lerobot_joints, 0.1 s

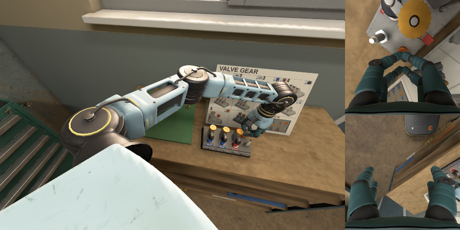R joints -5 135 23 117 -44 80 125, 374 -264 304, 0 0 -100, 0 100 0, 112, tips 19 -66 131, 19 66 131, -19 66 131, -19 -66 131. L joints 84 14 -94 58 -92 83 124, 573 80 65, -1 0 -100, 17 98 0, 0, tips 19 5 130, 19 -6 130, -19 -5 131, -19 6 131. Torso joints 687. Base. Head 51 50. Camera 98 58 563, 40 50 -77, 78 -63 0
{"right_j1.pos": -5.5, "right_j2.pos": 135.3, "right_j3.pos": 22.6, "right_j4.pos": 117.4, "right_j5.pos": -43.7, "right_j6.pos": 80.5, "right_j7.pos": 125.0, "right_grip.pos": 100, "right_thumb_x.pos": 18.6, "right_thumb_y.pos": -65.8, "right_thumb_z.pos": 131.2, "right_index_x.pos": 18.6, "right_index_y.pos": 65.7, "right_index_z.pos": 131.2, "right_middle_x.pos": -18.6, "right_middle_y.pos": 65.7, "right_middle_z.pos": 131.2, "right_ring_x.pos": -18.6, "right_ring_y.pos": -65.7, "right_ring_z.pos": 131.2, "left_j1.pos": 84.0, "left_j2.pos": 13.6, "left_j3.pos": -93.8, "left_j4.pos": 57.7, "left_j5.pos": -91.7, "left_j6.pos": 82.7, "left_j7.pos": 124.4, "left_grip.pos": 0, "left_thumb_x.pos": 18.7, "left_thumb_y.pos": 5.2, "left_thumb_z.pos": 130.1, "left_index_x.pos": 18.6, "left_index_y.pos": -5.7, "left_index_z.pos": 130.2, "left_middle_x.pos": -18.6, "left_middle_y.pos": -4.9, "left_middle_z.pos": 131.0, "left_ring_x.pos": -18.6, "left_ring_y.pos": 6.0, "left_ring_z.pos": 131.0, "t1.pos": 687.4, "forward.pos": 0.0, "left.pos": 0.0, "turn_left.pos": 0.0, "pan.pos": 50.9, "tilt.pos": 50.1}

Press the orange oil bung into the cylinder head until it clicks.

{"right_j1.pos": -5.5, "right_j2.pos": 135.5, "right_j3.pos": 22.7, "right_j4.pos": 117.1, "right_j5.pos": -43.6, "right_j6.pos": 80.6, "right_j7.pos": 124.9, "right_grip.pos": 100, "right_thumb_x.pos": 18.6, "right_thumb_y.pos": -65.8, "right_thumb_z.pos": 131.2, "right_index_x.pos": 18.6, "right_index_y.pos": 65.7, "right_index_z.pos": 131.2, "right_middle_x.pos": -18.6, "right_middle_y.pos": 65.7, "right_middle_z.pos": 131.2, "right_ring_x.pos": -18.6, "right_ring_y.pos": -65.7, "right_ring_z.pos": 131.2, "left_j1.pos": 83.9, "left_j2.pos": 14.1, "left_j3.pos": -94.0, "left_j4.pos": 58.9, "left_j5.pos": -92.1, "left_j6.pos": 82.2, "left_j7.pos": 125.0, "left_grip.pos": 0, "left_thumb_x.pos": 18.8, "left_thumb_y.pos": -4.9, "left_thumb_z.pos": 125.7, "left_index_x.pos": 18.6, "left_index_y.pos": 10.3, "left_index_z.pos": 123.0, "left_middle_x.pos": -18.6, "left_middle_y.pos": 11.1, "left_middle_z.pos": 122.4, "left_ring_x.pos": -18.6, "left_ring_y.pos": -9.4, "left_ring_z.pos": 123.1, "t1.pos": 686.6, "forward.pos": 0.0, "left.pos": -0.1, "turn_left.pos": 0.0, "pan.pos": 50.9, "tilt.pos": 50.1}
